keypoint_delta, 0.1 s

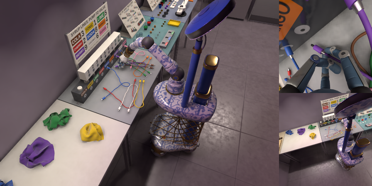R -218 1300 1532, -54 84 -2, 84 54 4, 12, tips 0 28 100, 7 3 145, -6 2 145. Base. Camera 2169, -1 74 67, 100 1 0

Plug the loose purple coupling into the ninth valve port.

R500500500504502501496497500t500500500i498500499m502500499 B500500500
